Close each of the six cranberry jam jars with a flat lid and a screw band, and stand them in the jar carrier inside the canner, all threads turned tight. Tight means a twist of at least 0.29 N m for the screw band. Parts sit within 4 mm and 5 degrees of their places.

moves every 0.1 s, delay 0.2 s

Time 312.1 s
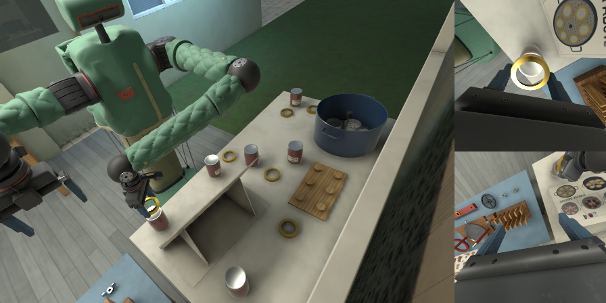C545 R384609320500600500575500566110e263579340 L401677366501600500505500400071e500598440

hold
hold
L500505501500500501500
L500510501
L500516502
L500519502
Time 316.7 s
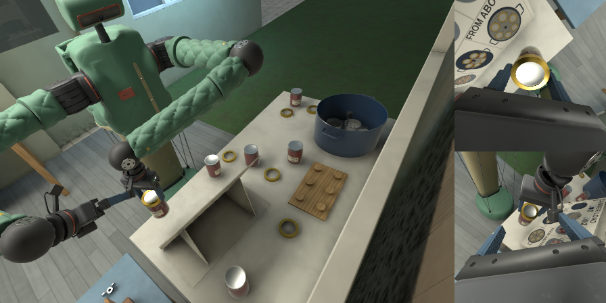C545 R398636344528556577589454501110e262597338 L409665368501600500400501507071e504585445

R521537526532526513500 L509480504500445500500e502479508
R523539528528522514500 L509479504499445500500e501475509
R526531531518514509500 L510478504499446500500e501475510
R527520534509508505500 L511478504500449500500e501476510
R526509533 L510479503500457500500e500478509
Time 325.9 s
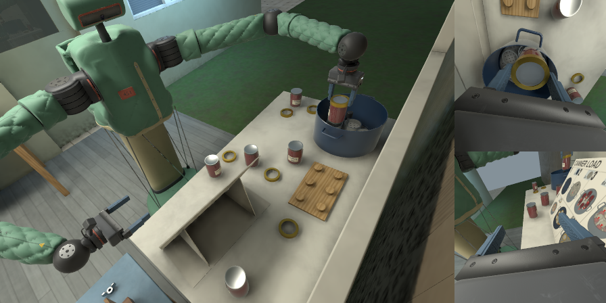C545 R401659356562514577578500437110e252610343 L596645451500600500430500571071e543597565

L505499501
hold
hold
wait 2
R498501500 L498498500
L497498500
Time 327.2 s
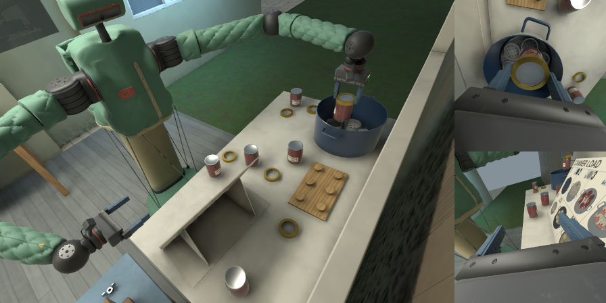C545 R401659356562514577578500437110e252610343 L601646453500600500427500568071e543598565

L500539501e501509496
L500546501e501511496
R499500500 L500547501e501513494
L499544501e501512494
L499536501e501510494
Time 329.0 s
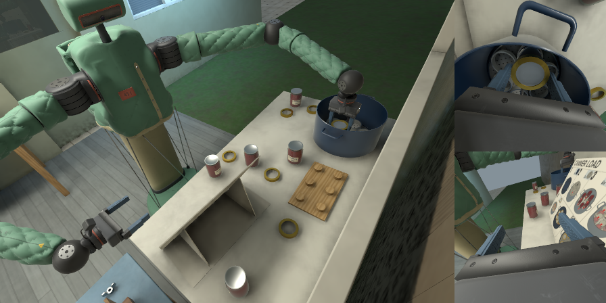C545 R401659356562514577578500437110e252610343 L601681453500600500427500568071e544608564

L499512500
L499510501
L499506501
L499503501
L499501500
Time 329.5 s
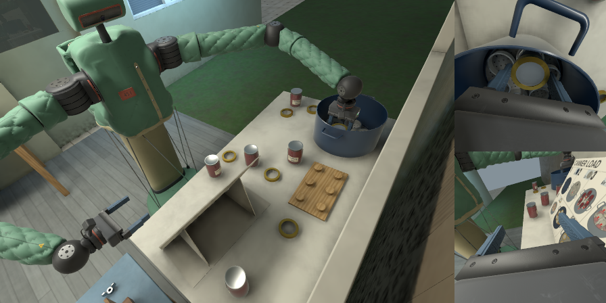C545 R401659356562514577578500437110e252610343 L601686453500600501426499568071e544610563

hold
hold
L499499501
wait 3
L500500500500500500510
L500500500500500500508
hold
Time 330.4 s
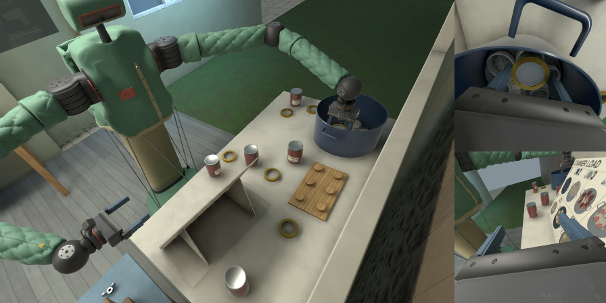C545 R401659356562514577578500437110e252610343 L601687453500600501426500568071e544611563

hold
hold
L499496501
L498488501500500499508
L499474501
L499461500
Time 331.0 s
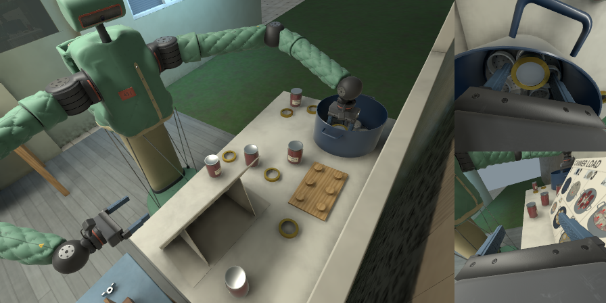C545 R401659356562514577578500437110e252610343 L601686453500600501426499568079e544611562

L497458497500498500500
Re501499499 L493466493500494501500e501486494
L484477481500489500500e502489485
L474488469500484500500e503494476
L467500459500478500500e503498468
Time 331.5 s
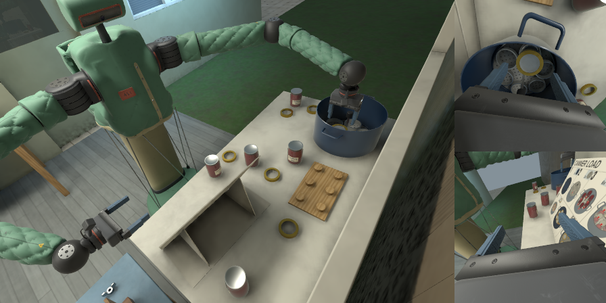C545 R401659356562514577578500437110e252610343 L600669451500600501424500565087e544605563

L463505453500472500500e503500462
L460509451500468500500e502503459
L459513450499465500500e501503458
L460517451499462500500e500506456
L460517451500460500500e498504453
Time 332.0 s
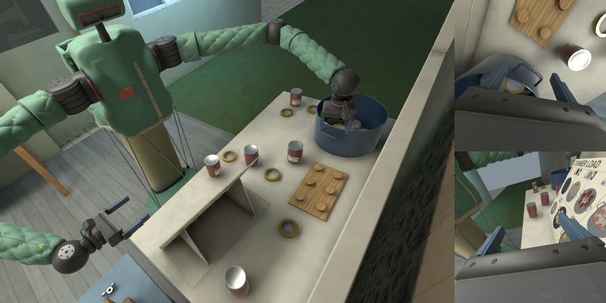C545 R401659356562514577578500438110e252609343 L584667429500600501404500527087e545604548

L461517452500460500500e496504452
L461516451499459500500
L461518452499458500500
L461517452499459500500e490508451
L461516452499460500500e488506450
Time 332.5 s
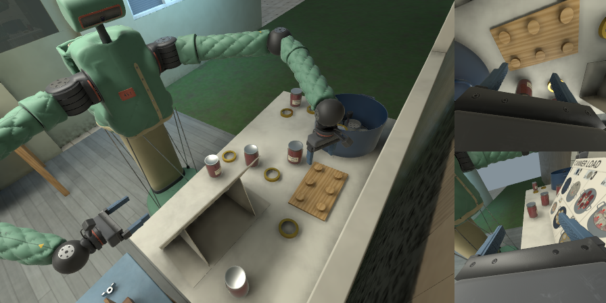C545 R401659356562514577578500438110e252610343 L564677401500600501411500455087e545607525

L461517452500462500500e485508450
L461518452500463500500e482510447
L461516452499465500500e480511447
L463516454499469500500e478511449
L466518457499474500500e477512452
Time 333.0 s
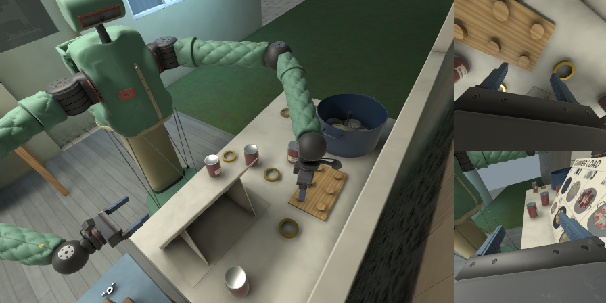C545 R400659356562514577578500438110e252610343 L544686374500600501463501407087e539612498

L473519466499480499500e480510462
L481523478499486499500e484512472
L490521488499491500500
L496515496499496500500
L499510500
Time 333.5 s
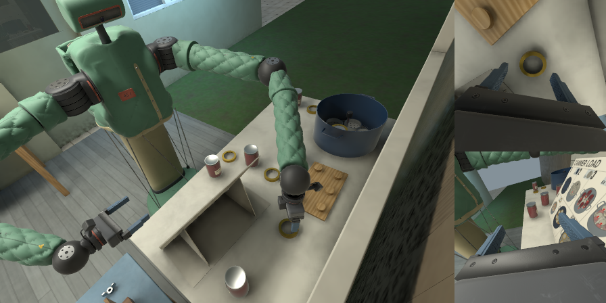C545 R400659356562514577578500438110e252610343 L528696353500600500507500400087e529618477

L499503501500500500500
hold
hold
hold
hold
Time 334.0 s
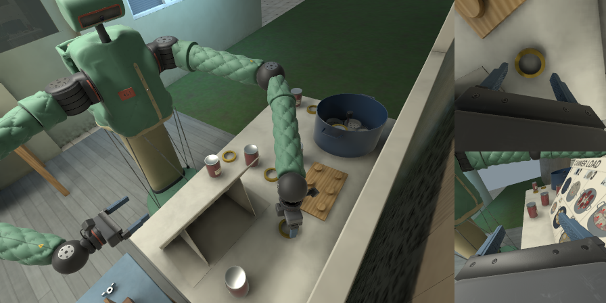C545 R400659356562514577578500437110e251610343 L527700351500600500510500401087e528621475

hold
L502500502
L502500503
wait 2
L500506501
L500512501
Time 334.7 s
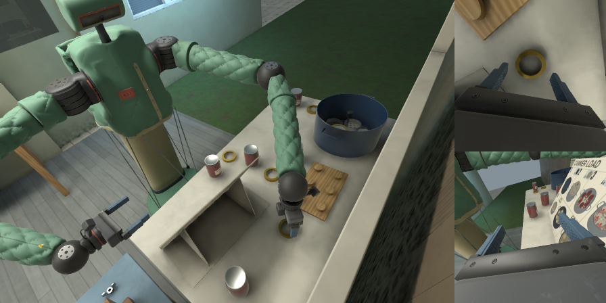C545 R400659356562514577578500437110e252610343 L527700352500600500510500401087e528621476

L501520502
L501524502
L501520502
L500513501e496503494
L500506501
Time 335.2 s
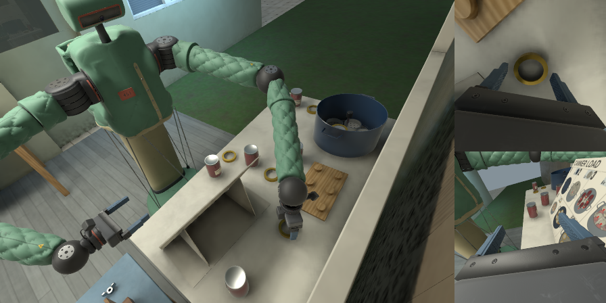C545 R400659356562514577578500437110e252610343 L528708352500600500510500401087e527625475

hold
hold
L500500502500500500474
hold
L500500501
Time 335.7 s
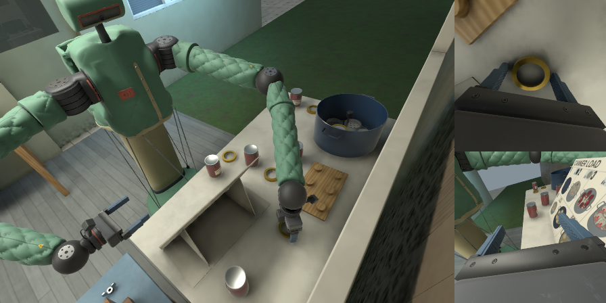C545 R400659356562514577578500437110e252610343 L528711352500600500510500401087e527626475

hold
hold
hold
L500493501499499500500
L498484499499498500500
L491475493500495500500
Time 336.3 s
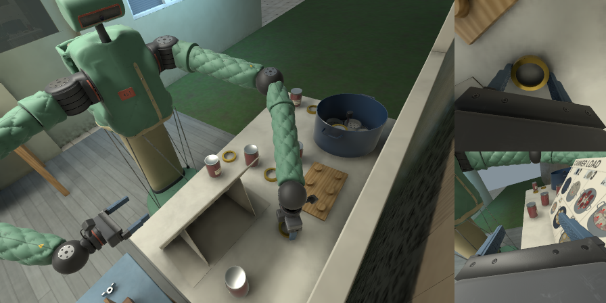C545 R400659356562514577578500437110e252610343 L528711352500600500511500401071e526626475

L482471485500492500500
L471469474500487500500e484485472
L461470466500482500500e477485464
L456472462500479499500e471487458
L457472462500478500500e468488458
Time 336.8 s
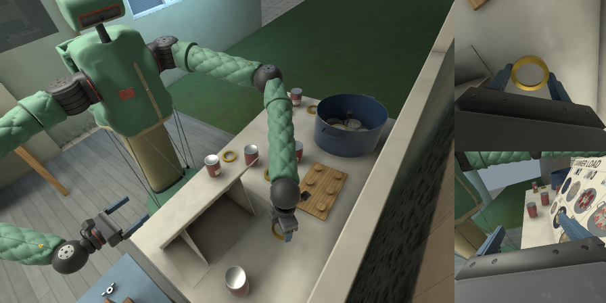C545 R400659356562514577578500437110e251610343 L518697343500600500527500404071e524621469

L456471462499476500500e466487458
L456472462499476500500e463488459
L455478461500478500500e457491458
L456484462500481500500e453494457
L462490468499486499500e458497465
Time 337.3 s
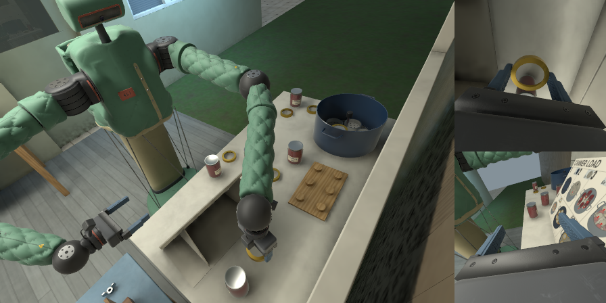C545 R400659356562514577578500438110e252610343 L496682321500600500564500423071e509614449

L469492474499490499500e462498471
L481496483499494500500e471499478
L487497490
L495498496499499500500
hold
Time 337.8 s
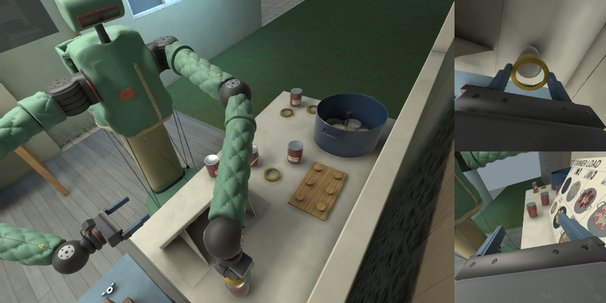C545 R400659356562514577578500438110e252610343 L480678306500600500579500438071e491612432

L499500501500500500500
hold
hold
L501500502
hold
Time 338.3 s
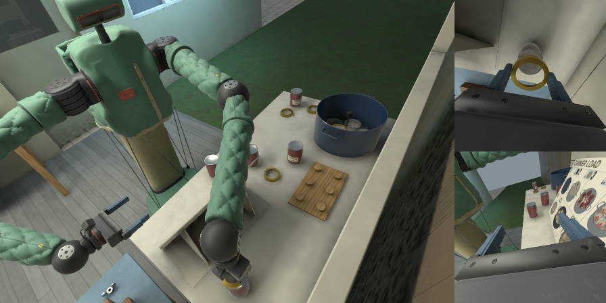C545 R400659356562514577578500437110e252610343 L478677305500600500579500438071e489612431

hold
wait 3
L500504502
L501510503
L501516504
L501518504
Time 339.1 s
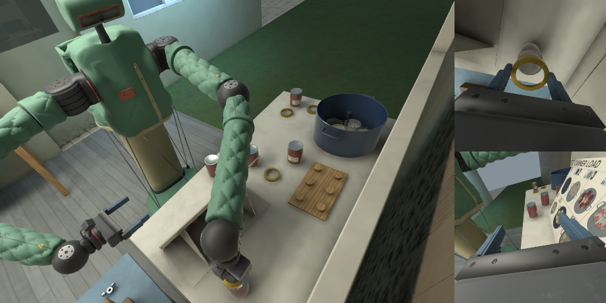C545 R400659356562514577578500437110e252610343 L479678305500600500579500438071e489612431

L500515503
L500511502
L500508501
L500508502500503500500
L500507502500523500500e493502495
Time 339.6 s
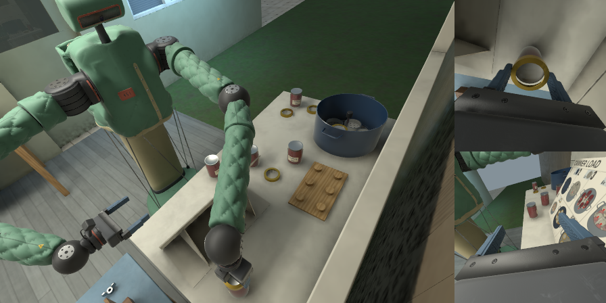C545 R400659356562514577578500437110e252610343 L479686306500600500579500438071e489617431

L500505502500544500500e493501494
L500504502500555500500e493503495
L500504502500555500500e494502497
L500504502500557500500e494500496
L501504502500557500500
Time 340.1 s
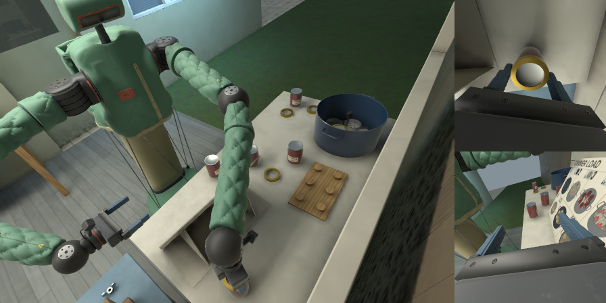C545 R400659356562514577578500437110e252610343 L479688306500600500546500411071e489618431

L501504503501557500500
L501504503501556499500e493503496
L501504502500557499500e494499496
L501504502500557500500e494500495
L501504502500557500500e495502498
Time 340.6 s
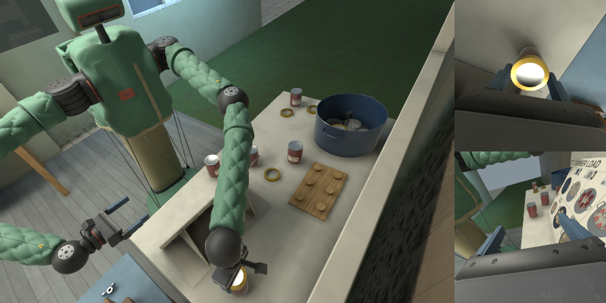C545 R400659356562514577578500437110e252610343 L479688306500600500439500421071e488618431

L502504503500556500500e496503498
L502504503500556499500e496502498
L502504502500557499500e494502496
L502504501500557500500e493502495
L501504501500556500500e494502497
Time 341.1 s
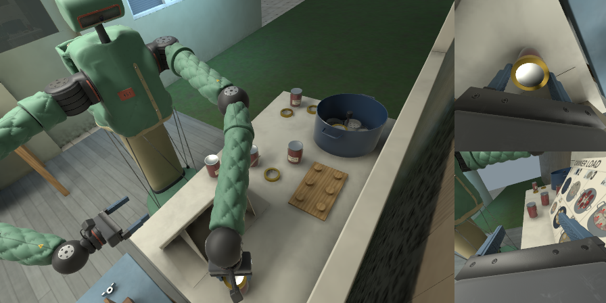C545 R400659356562514577578500437110e252610343 L478688306500600500401500512071e488618431

L500504502500549500500e495502497
L500504502500530500500
hold
L500504501
hold
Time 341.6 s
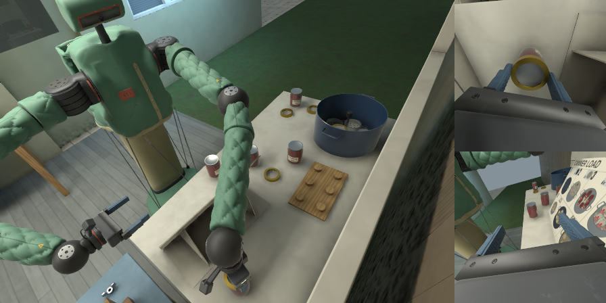C545 R400659356562514577578500438110e252610343 L479688306500600500444500583071e488618431

L500502501
L500496502499499500500
L500485503499497500500
L500466508499491500500
L499451514500485500500e512472506
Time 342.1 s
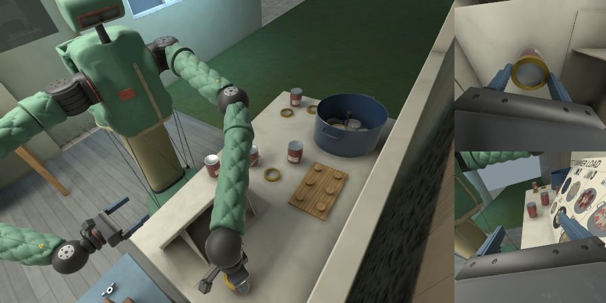C545 R400659356562514577578500437110e252610343 L479688306500600501447500585071e488618431

L501442522500479500500e520466513
L500441527500475500500e522468516
L501440530500470500500e523468520
L500440529500468501500e519467518
L500440530500465501500e517467518
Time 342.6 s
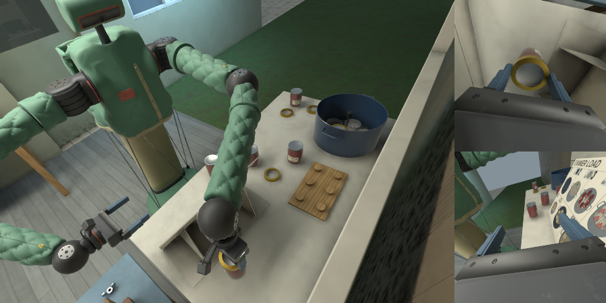C545 R400659356562514577578500437110e251610343 L479665314501600500424501565071e499605439

L500439529500464500500e514465518
L500442529500462500500e511467516
R502501503 L500442530500461500500e510467517
R506501506 L501448530500463500500e509469517
R514500512 L500457533500465501500e511474519
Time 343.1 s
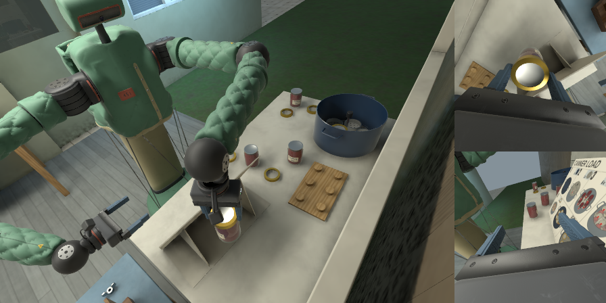C545 R400659356562514577578500437110e251610343 L478634328501600500400501507071e510587451

R525500520 L501475542500467501500e518483527
R536500528 L501488552500465500500e524489535
R544500535 L501495560500462500500e527491541
R547500537 L500498564500460501500e527491545
R549501539 L500500566500459501500e526491549
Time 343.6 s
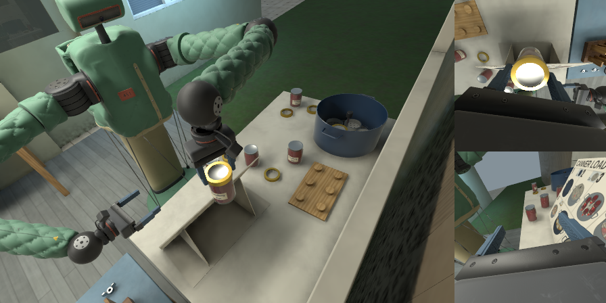C545 R411659364562514578578500438110e259611339 L478616349501600500417501444071e520576467

R549501539 L501505565501461501500e523494548
R549501539 L500516562501462500500e521499546
R549500538 L500526558500464500500e519504543
R549500538 L500532557500466501500e518508543
R549500539 L501533556500468501500e516509543
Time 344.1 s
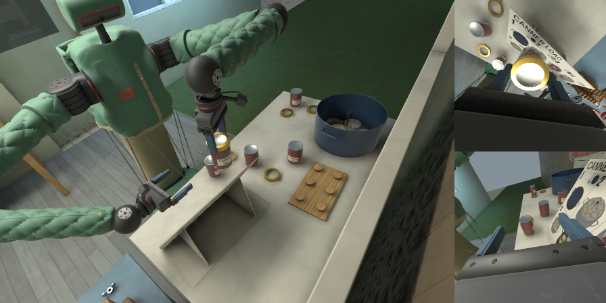C545 R436659384562514578578500438110e283613330 L476619381501600500474500403071e533573494

R549501539 L501533555501471500500e514510541
R548500539 L500530551501476500500e512511538
R546500541 L500526543500481500500e510510534
R539501539 L500520533500487500500e506507525
R531501533 L499513522500492500500
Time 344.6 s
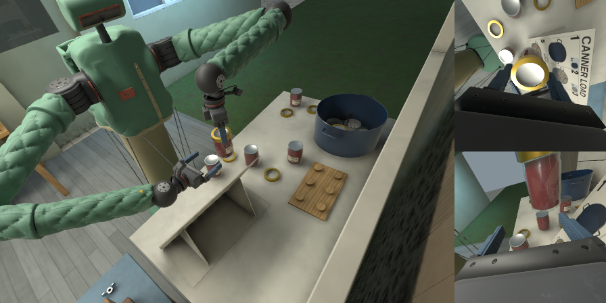C545 R462659405561514578578500438110e313618326 L476636410500600500529500404071e541578517

R522500526500501499482 L498507513500496500500
R514500518 L499502506
R508501511
R503500505
hold
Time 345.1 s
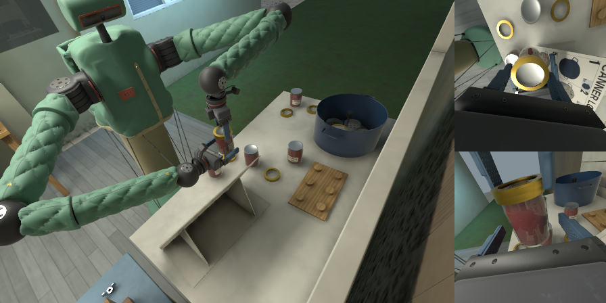C545 R476659421562514577578500437110e332622327 L475643420500600500542500409071e543581526

hold
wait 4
L498499500
L497500499
L498500500
hold
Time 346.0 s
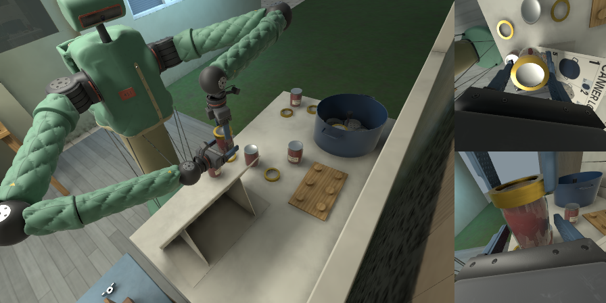C545 R478659423562514577578500437092e334623327 L475643420500600500542500409071e542581526

hold
R499500501500500500472
hold
hold
hold
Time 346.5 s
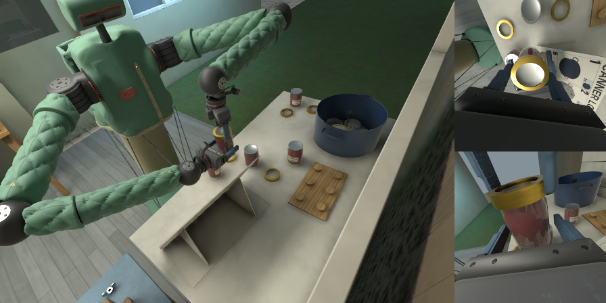C545 R478659423562514577578500437092e334623327 L475643420500600500542500409071e542581525

hold
L499499500500516500500
R499501500500500500494 L499499500500539500500e500505497
L499499501500553500500
L499499501500555501500e500506498
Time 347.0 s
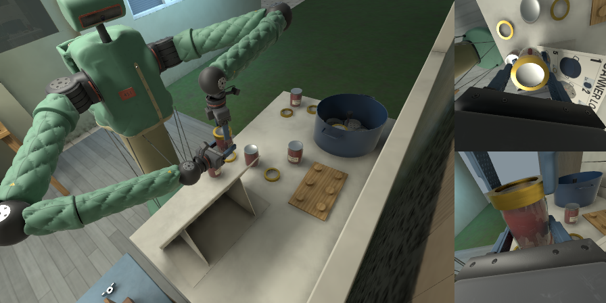C545 R478659423562514577578500437068e334623327 L475643420500600500540500408071e543582525

L499499501501557500500
L499499501501557500500e500503497
R499501500 L499500501501557500500
L499499502501556500500e500505497
L499499502501557500500
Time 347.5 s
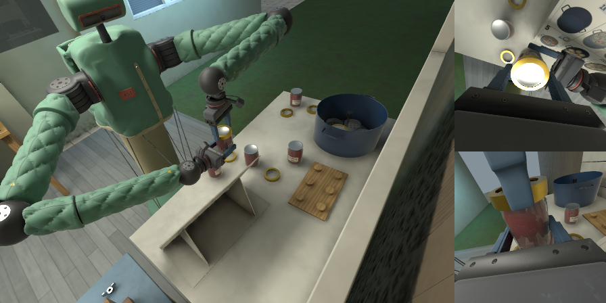C545 R478659423562514577578500437068e334623327 L475644420500600500438500422071e543586525

L499499501501557500500e501505498
L500499501501557499500e501502499
L500499502501557499500
L500499502501556499500e500502498
L500499501500557499500
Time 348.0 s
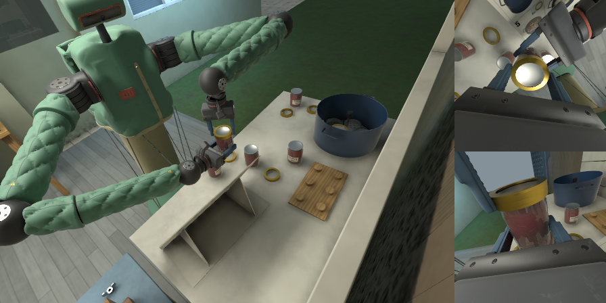C545 R478659423562514577578500437068e334622327 L475644420500600500401500515071e544589525

L500499501500557499500
L500499501500556499500e500504498
L500499501500557499500
L500499501500557499500e500501499
L500500501500556499500
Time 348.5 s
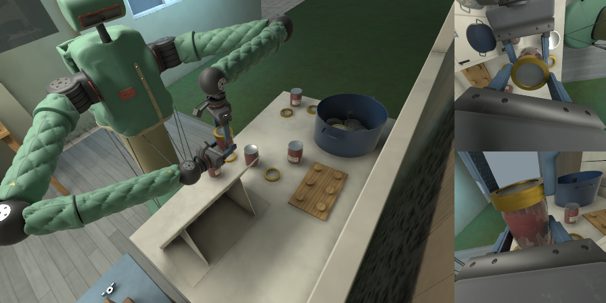C545 R478659423562514577578501437068e334622327 L475644420500600499462501593071e544593525

R498500501499499499500 L500499500501555499500e500501497
L500499500501557499500
R498501501 L500499500500557499500e500503498
R498501501 L500500501500557500500
L500499501500555500500e500503499
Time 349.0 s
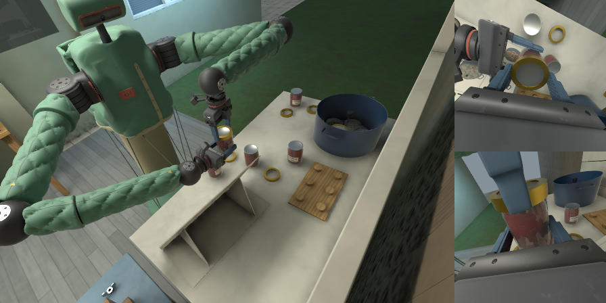C545 R478659423562513577578501437068e334623327 L475644420500600500561500580071e544595524

L500499500500540500500
L500499500500517500500
hold
R498500502500498500507 L499499500500502499500
R498500502500498500505
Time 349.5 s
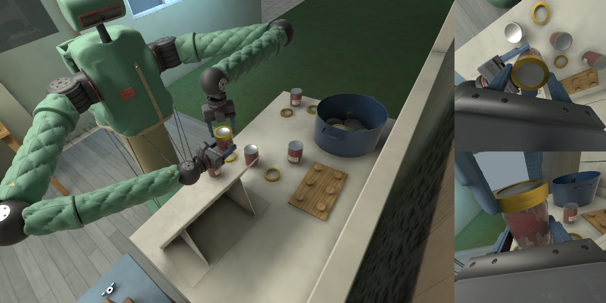C545 R478659423563514576577500436068e333623327 L475644420499600500599501515071e544598525

R498501502499498500540
R499501502499498500540
R499500502500499500540
R499500500500499500522
L499499501
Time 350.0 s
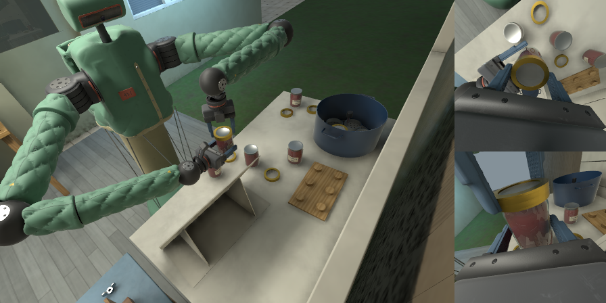C545 R478659423562514577578500437088e334623327 L475644420500600500599500513071e544597524

R496500497 L504499503500499500500
R490500491e491494499 L510499505500498500500
R480500479e476492498 L522499510500496500500
R469501467e462490498 L535499516500493500500
R459501461e449489499 L547500521500490500500
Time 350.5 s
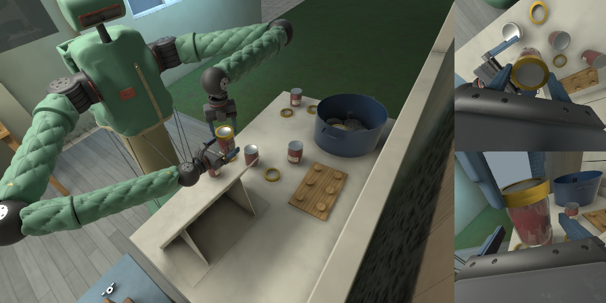C545 R477659422562514577578500438110e332622327 L477644420500600500599500514071e545598526

R451500460e443489502 L554500524500487500500
R446500461e439488505 L557499525500485500500
R445500463e440489508 L557500524500484499500
R452501468e450490509 L557500524500483499500
R459501472e457491509 L559500525500481500500
